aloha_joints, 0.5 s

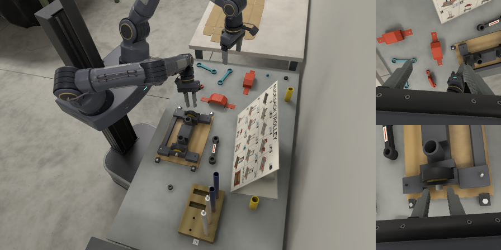R joints -35 99 38 70 91 -87 4, 362 166 79, 35 -42 -84, -93 -25 -26, 30. L joints 3 29 0 81 -21 70 -3, 518 290 362, 0 0 -100, -12 -99 0, 92. Torso joints 586. Base. Camera 905 -532 1095, -39 46 -80, 84 54 -10
[0.052, 0.506, -0.001, 1.413, -0.369, 1.230, -0.048, 0.83, -0.617, 1.729, 0.666, 1.224, 1.592, -1.527, 0.078, 0.27, 0.586, 0.000, 0.000, 0.000]

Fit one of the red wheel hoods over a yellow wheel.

[0.279, 0.619, 0.035, 1.418, -0.419, 1.055, -0.550, 0.61, -0.402, 1.501, 0.648, 1.658, 1.568, -1.485, 0.140, 0.27, 0.586, 0.000, 0.000, 0.000]
